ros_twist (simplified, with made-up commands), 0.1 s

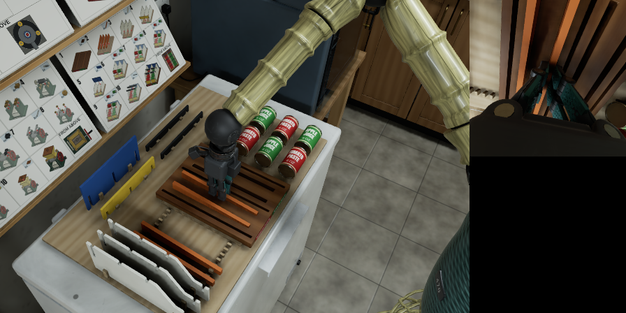R 706 -246 904, 2 4 -100, -39 -92 -4, 9. Camera 600 485 1884, 6 -66 -75, -99 -14 4

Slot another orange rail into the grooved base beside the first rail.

twist: {linear: {x: 0.000, y: 0.000, z: 0.000}, angular: {x: -0.04, y: 0.01, z: 0.00}}
gripper: {position: 0.022}
